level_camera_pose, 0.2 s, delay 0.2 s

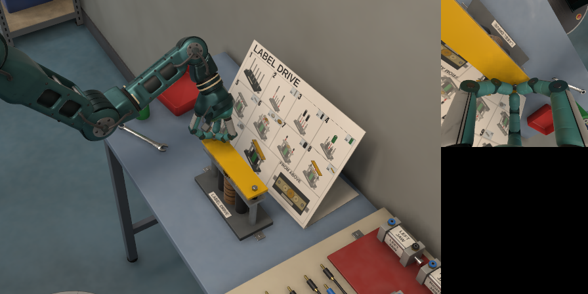R -8 1098 1046, 0 100 0, -75 1 67, 9, tips 0 -13 136, 11 6 137, -11 6 136. Base. Camera 1263, 0 74 68, 100 -1 0
R498774511500600500425501567009t500500500i500500500m500500500 B500500500

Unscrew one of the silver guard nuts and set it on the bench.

R498779512500600500454501589009
